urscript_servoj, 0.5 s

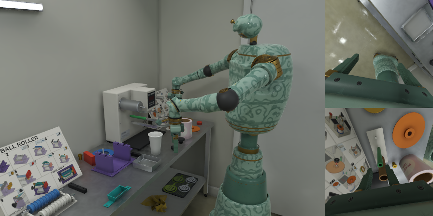R joints 44 63 -57 48 118 -77 -62, 422 -587 931, 13 19 -97, -85 52 -2, 36. L joints 69 40 -89 89 99 -91 77, 468 226 971, 0 0 -100, 0 -100 0, 110. Torso joints 478. Base. Camera 556 1419 1520, -2 -96 -28, -100 2 -1
servoj([0.7604, 1.0950, -0.9890, 0.8334, 2.0578, -1.3419, -1.0887]) # right
rq_move(171) # right
servoj([1.2035, 0.7027, -1.5509, 1.5467, 1.7308, -1.5833, 1.3479]) # left
rq_move(0) # left
set_torso([0.478])
set_base([0.000, 0.000, 0.0000])

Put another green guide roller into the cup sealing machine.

servoj([0.7357, 1.0811, -0.9858, 0.8240, 2.0517, -1.3142, -1.1147]) # right
rq_move(178) # right
set_base([0.000, 0.000, 0.0007])
